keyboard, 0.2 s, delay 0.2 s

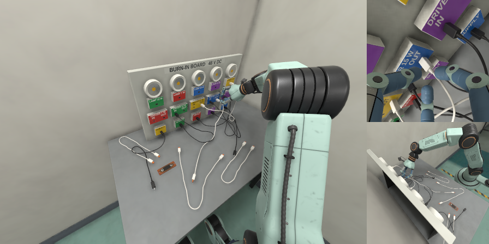R 249 365 687, -39 67 63, 41 74 -53, 22, tips 0 -18 145, 17 10 146, -17 9 146. Base. Head -31 39. Camera 1344, 0 63 78, 100 0 0

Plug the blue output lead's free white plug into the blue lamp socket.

> d6 r9 s10 z4
